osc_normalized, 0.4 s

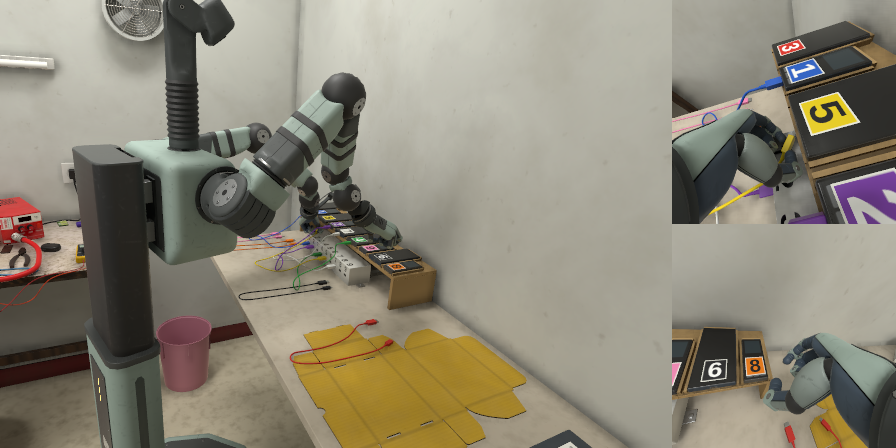R 524 -198 201, 40 29 -87, 57 -82 -1, 14, tips 14 21 91, 14 59 92, 6 36 62, -8 33 55. L 656 233 65, 49 -21 -85, -1 -97 23, 7, tips 14 -25 91, 15 -54 92, 5 -37 62, -8 -34 56. Base. Camera -349 -921 647, 65 68 -33, 74 -67 8

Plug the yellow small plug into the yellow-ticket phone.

[0.000, 0.000, 0.000, 0.000, 0.000, 0.000, 0.65, 0.000, 0.000, 0.000, 0.000, 0.000, 0.000, 0.000, 0.000, 0.000, 0.000, 0.000, 0.000, -0.002, 0.010, -0.007, 0.000, 0.000, 0.000, 0.95, 0.000, 0.000, 0.000, 0.009, 0.041, 0.002, 0.000, 0.000, 0.000, 0.000, 0.000, 0.000, 0.000, 0.000, 0.000]
